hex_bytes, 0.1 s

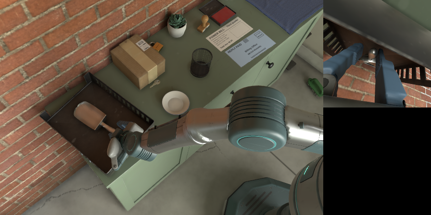R -169 988 393, -48 76 44, -55 13 -82, 36. Camera 1022, 0 89 46, 100 -1 0

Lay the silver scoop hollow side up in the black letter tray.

7FE8137FC80080080088E
